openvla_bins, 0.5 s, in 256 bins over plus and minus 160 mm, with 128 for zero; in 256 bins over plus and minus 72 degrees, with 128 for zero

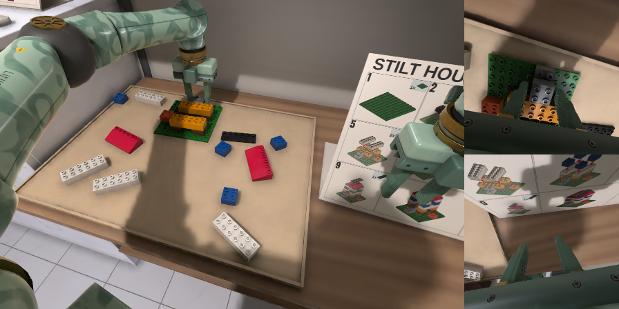R 281 62 361, 0 67 74, 97 18 -16, 43. L -99 -165 668, 0 68 74, 98 16 -15, 43. Base. Head 27 48. Camera 440, 0 -67 -74

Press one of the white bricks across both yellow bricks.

128 128 128 128 128 128 100 127 121 116 129 129 129 100 128 128 128 128 128
